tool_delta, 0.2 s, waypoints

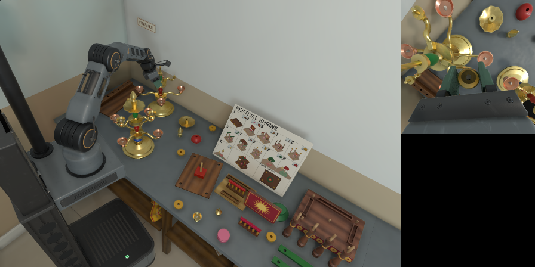R -164 861 1254, 35 93 14, 38 0 -92, 39. Base. Camera 1879, 7 70 71, 100 -9 0

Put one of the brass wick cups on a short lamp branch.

R499500502500500499513 B500500500
